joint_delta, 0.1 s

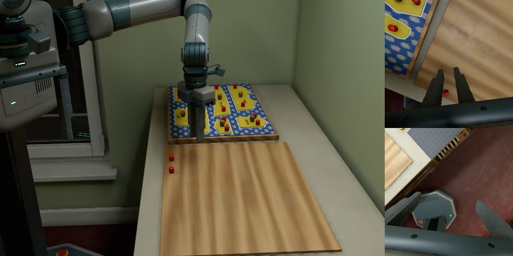R joints 110 60 -80 127 -65 105 -87, 433 -303 331, 0 0 -100, -38 -93 0, 128. L joints 104 61 -120 129 84 -73 131, 456 320 77, 0 1 -100, 89 -45 0, 24. Torso joints 646. Base. Camera 990 -791 677, -40 81 -42, 90 44 -2

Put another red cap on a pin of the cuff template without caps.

R500500500501500500500500 L479457506568467507497500 B500500500
